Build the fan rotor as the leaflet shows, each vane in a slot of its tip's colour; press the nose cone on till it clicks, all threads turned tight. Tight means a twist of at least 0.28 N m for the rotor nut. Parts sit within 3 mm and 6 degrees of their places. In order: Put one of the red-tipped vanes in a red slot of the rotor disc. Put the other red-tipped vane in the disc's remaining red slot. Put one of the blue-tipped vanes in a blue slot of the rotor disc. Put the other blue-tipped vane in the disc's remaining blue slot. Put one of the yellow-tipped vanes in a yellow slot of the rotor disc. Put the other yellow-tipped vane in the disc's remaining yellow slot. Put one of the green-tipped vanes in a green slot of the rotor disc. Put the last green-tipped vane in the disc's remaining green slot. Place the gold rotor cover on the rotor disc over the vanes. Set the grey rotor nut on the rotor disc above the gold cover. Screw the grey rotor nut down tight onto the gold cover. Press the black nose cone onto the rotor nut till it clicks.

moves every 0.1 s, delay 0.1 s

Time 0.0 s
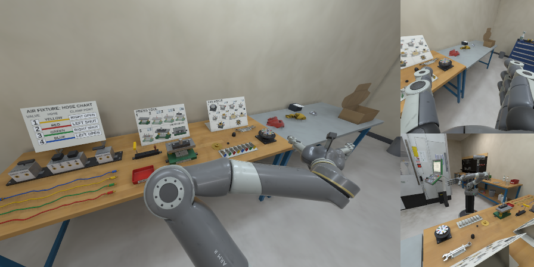C533 R620587360555517582583497445152t500408676i530590678m500590678r470590678e484569297

hold
Ri500503499r500503499
Ri500513494r500513494
Ri500520490r500520490
Ri500528483r500528483
Ri500522485r500522485
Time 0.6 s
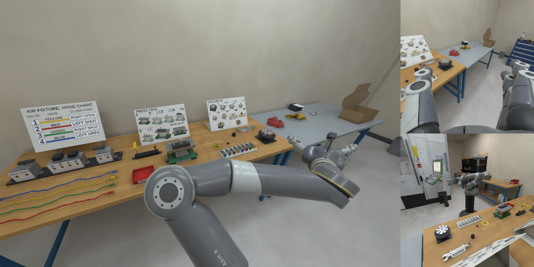C533 R620587360555517582583497445152t500408676i530605671m500590678r470605671e484569297

Ri500512491r500512491
Ri500506495r500506495
Ri500503497r500503497
hold
R500498500i500503498r500503498
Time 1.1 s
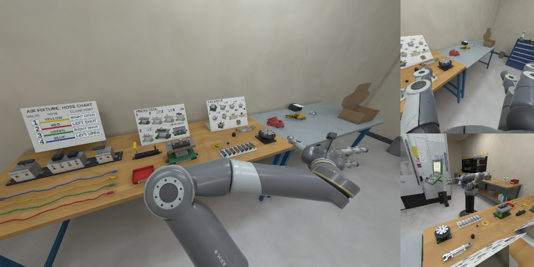C533 R620587360555517582583497445152t500407676i530623659m500590678r470623659e484569297

R500494500i500504496r500504496e500494500
R500488500i500503497r500503497e500487500
R500483500i500501499r500501499e500482500
R500478500e500480499
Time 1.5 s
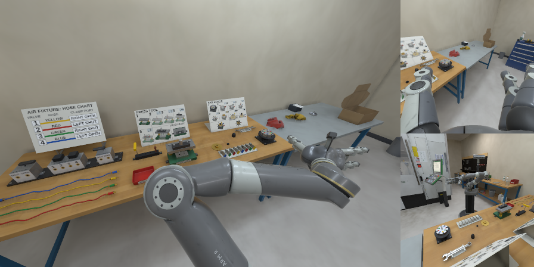C533 R620587360555517582583497445152t500407676i530625657m500590678r470625657e484569297

R500475500e500479499
R500476500e500479499
R500479500e500479500
R500480500e500479500
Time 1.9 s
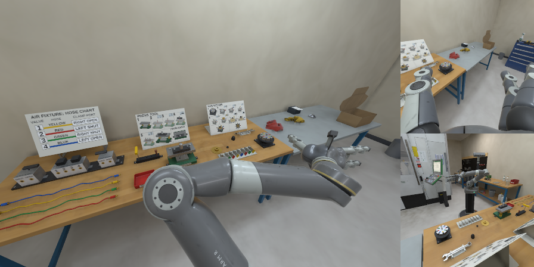C533 R620586360555517582583497445152t500407676i530625657m500590678r470625657e483569296

R501480500e500479500
R501479500e500480500
R500481500e500481501
R500481500e500480501
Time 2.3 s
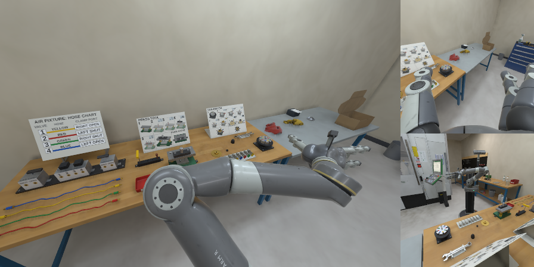C533 R620585360555517582583497445152t500407676i530625657m500590678r470625657e484569296

R500479500e500479500
R500479500e500479500
R500480500e500479500
R500479500e500480500
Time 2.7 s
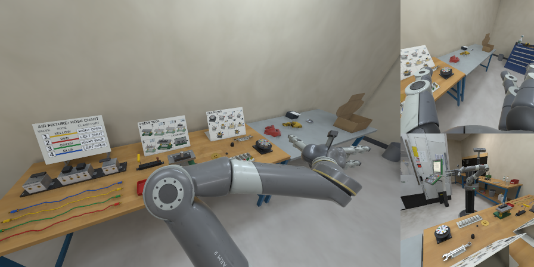C533 R620586360555517582583497445152t500407676i530625657m500590678r470625657e484569297

R500480500e500480500
R500481500e500480500
R500484500e500481501
R500489500e500484502
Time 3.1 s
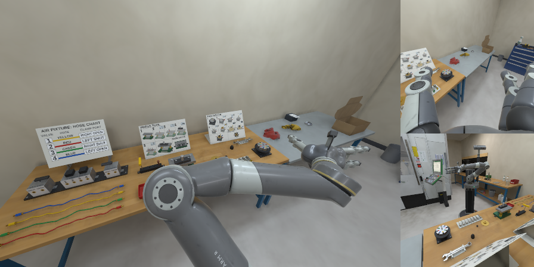C533 R620586360555517582583497445152t500407676i530625657m500590678r470625657e484569296

R500495500
hold
hold
hold
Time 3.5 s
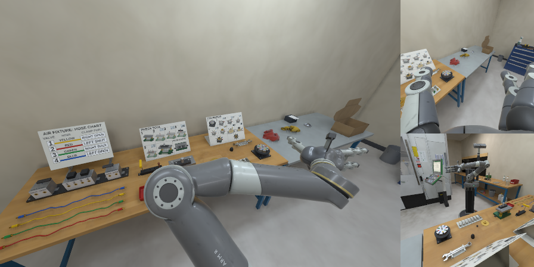C533 R620588360555517582583497445152t500407676i530625657m500590678r470625657e484569297

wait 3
R501501500
R501504501500500501500
R501506502499500502500
R500508502499499502500
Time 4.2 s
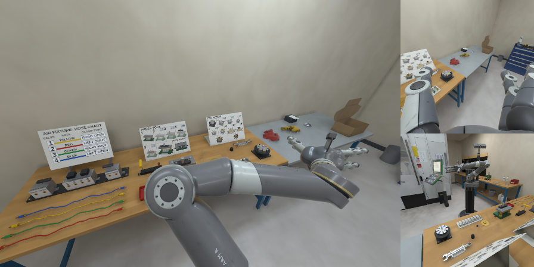C533 R620588361555517582583497445152t500407676i530625657m500590678r470625657e484569297

R500511503499499502500
R501514504498500503500
R501516505498500503500
R500518505498499504500
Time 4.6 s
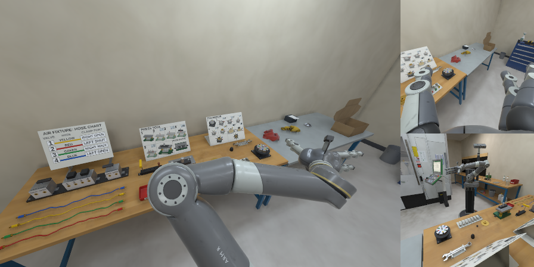C533 R620593362553521582584499446152t500407676i530625657m500590678r470625657e485569298

R500519505498499505500e507493500
R499521505498499505500e508493500
R498524506498498505500e508494502
R497526507498498506500e509495503
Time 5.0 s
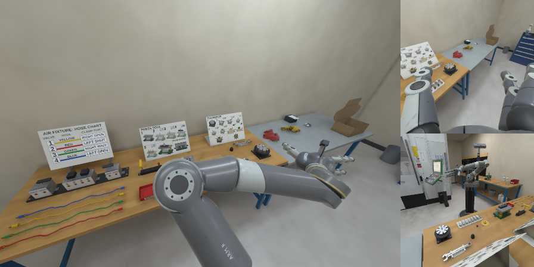C533 R620602365551527582585503447152t500407676i530625657m500590678r470625657e488567299

R497528506497499507500e509495503
R495529506497498507500e509494503
R493530507497498507500e510493503
R492532507497498508500e511493503
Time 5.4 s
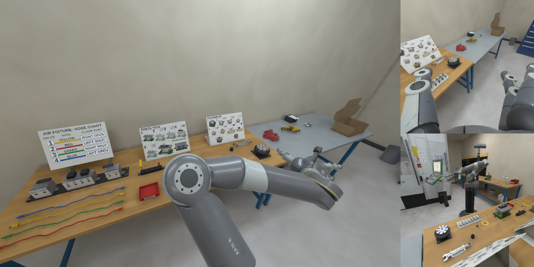C533 R618615368546534582585510449152t500407676i530625657m500590678r470625657e492565301

R490533507497498508500e512493502
R488534507497497508500e512493502
R486534507497497509500e513493502
R484534507496497510500e513492501
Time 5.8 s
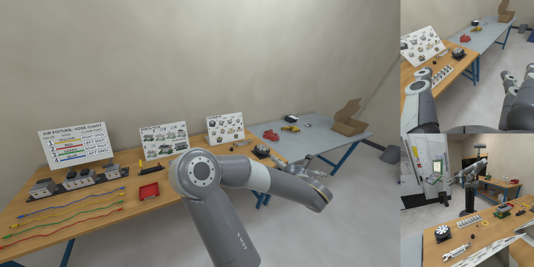C533 R613630371538542582585518451152t500407676i530625657m500590678r470625657e497562302

R481533507497497510500e513491501
R478533507497496510500e514492501
R475533506497496510500e515491500
R472532506497496511500e515491499
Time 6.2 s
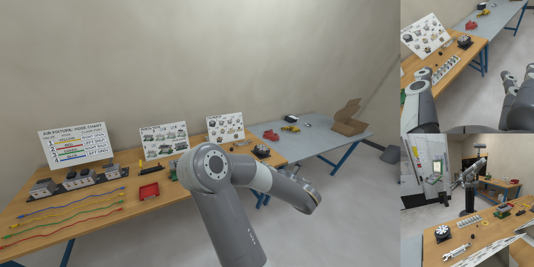C533 R605645374527551582584529454152t500407676i530625657m500590678r470625657e502559303

R470530506498496511500e515491499
R467528506498495511500e516491499
R464526506498495512500e516490498
R462524505498495512500e516490497
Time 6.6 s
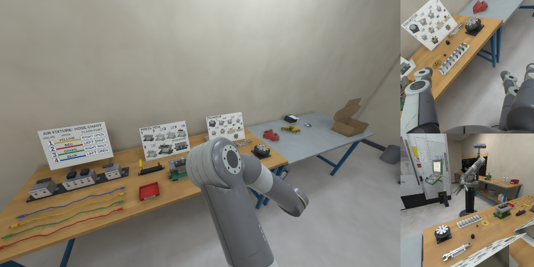C533 R591659377513557581581541458152t500407676i530625657m500590678r470625657e508556303

R459521505498494512500e516490497
R456518505498494512500e516490496
R454515505499494512500e516490495
R452511504499494512500e516490494
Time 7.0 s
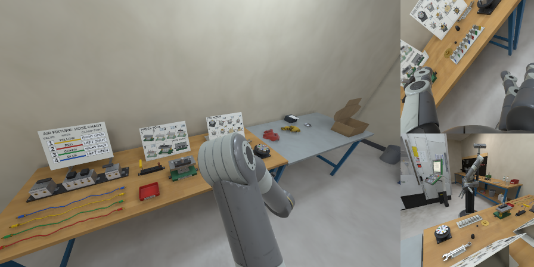C533 R572669379497559580575554463152t500407676i530625657m500590678r470625657e515552302

R451507503500493512500e516489494
R449503502500493512500e516490493
R448500501500493512500e515491492
R447496500501492512500e515491492
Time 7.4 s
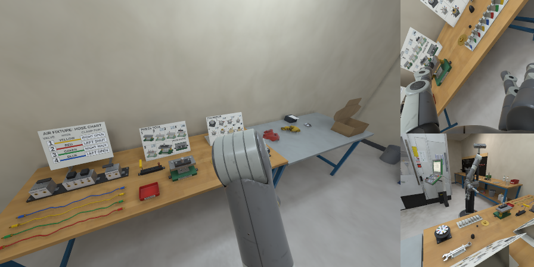C533 R550672381479557579567567469152t500407676i530625657m500590678r470625657e521548299

R447492499501492511500e515491491
R447489498501492511500e514491490
R448487497501491510500e513492491
R450487495501491508500e512493492
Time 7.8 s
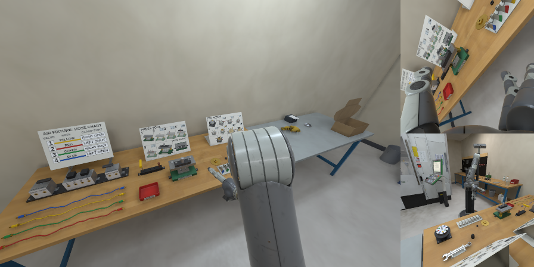C533 R525669380461551577558578477152t500407676i530625657m500590678r470625657e527544295

R453489494502490506500e512495495
R458495492502489503500e511498499
R463502492502489499500e510500503
R468509491502488495500e511502508
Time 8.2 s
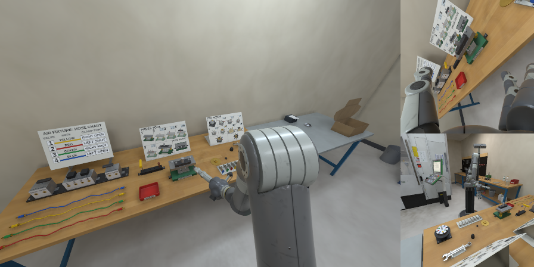C533 R504665377446545571553584487152t500407676i530625657m500590678r470625657e532542293

R473515491502486492500e512505513
R478521491502485490500e513508517
R481525491503485489500e515511520
R482525491504484489500e517512520
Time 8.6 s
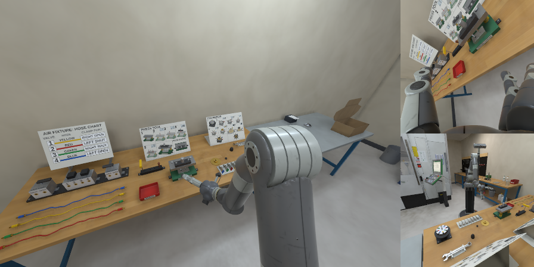C533 R491671373439550561564577502152t500407676i530625657m500590678r470625657e537544298

R484522492505484490500e520513519
R485519493505485491500e522513519
R485516494506485492500e523513517
R484512495507485493500e524514516
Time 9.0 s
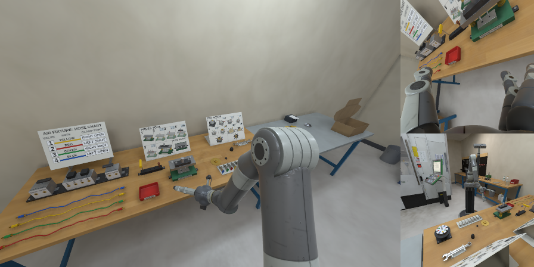C533 R483681369434556550572565523152t500407676i530625657m500590678r470625657e545549307

R484508496508485494500e526513514
R486504498508486495500e527513511
R489501499508487495500e529513509
R492498500509488495500e530512507
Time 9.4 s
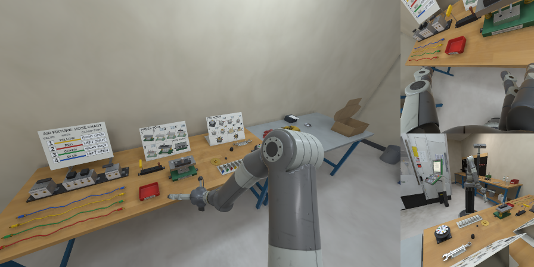C533 R476685368429557542570553547152t500407676i530625657m500590678r470625657e555555313

R495497501509490496500e529512505
R499497501509492496500e529512502
R503497500508493496500e529511500
R506496499507493495500e529509497
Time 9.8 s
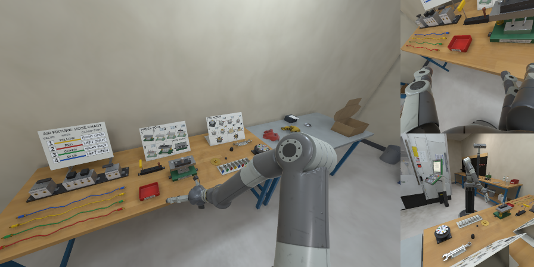C533 R474684368427557539565540564152t500407676i530625657m500590678r470625657e568560315

R508497497506494495500e529508495
R510498495505495495500e528508494
R512499494504495495500e526507493
R512499493504495495500e525507491
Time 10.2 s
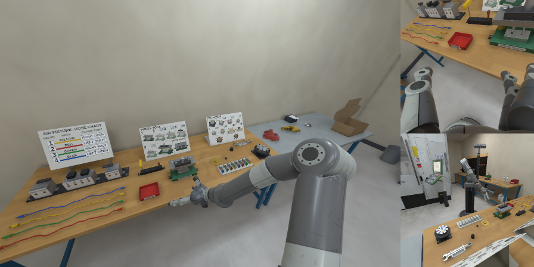C533 R477683367428559538562528574152t500407676i530625657m500590678r470625657e580564313

R512499491503495495500e525507490
R512498490503494495500e524506489
R511497489503494496500e522505489
R510497488502494497500e521506489
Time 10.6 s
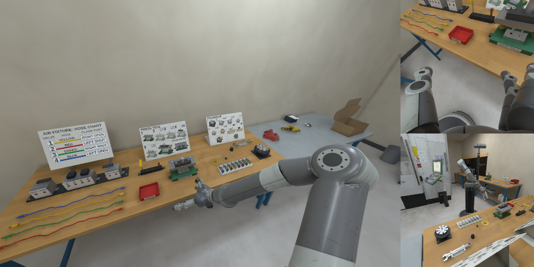C533 R483682363430562536557518580152t500407676i530625657m500590678r470625657e590566308

R509497488502494497500e520506488
R509496489502494497500e519506488
R508495489502495497500e518505488
R507495489502495498500
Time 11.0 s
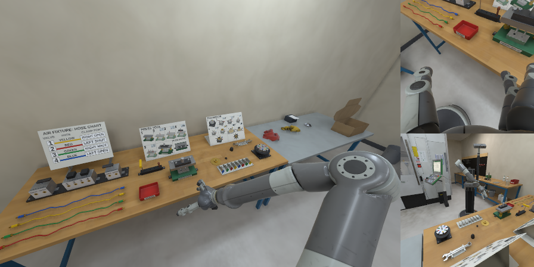C533 R487681358431565532551512585152t500407676i530625657m500590678r470625657e598567303

R506495489502494498500
R506495490502494498500
R505495490502495499500
R504494490502495499500
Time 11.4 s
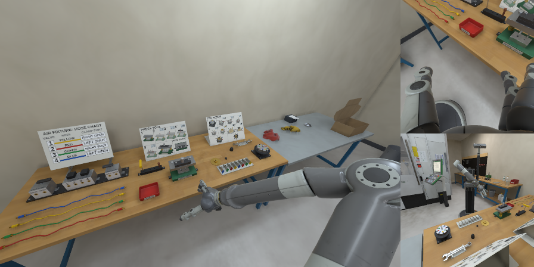C533 R490679353431566528544508590152t500407676i530625657m500590678r470625657e604568297

R504494491502495499500
R504495492502495500500e511505491
R503495493502496500500e510504491
R503495493502496500500e509504491
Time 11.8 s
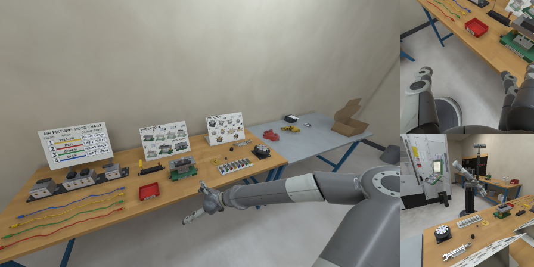C533 R492676349429566526537504593152t500407676i530625657m500590678r470625657e609570293

R503496493501496500500e507503493
R502496495501497500500e506502494
R502497496501497500500
R501498496
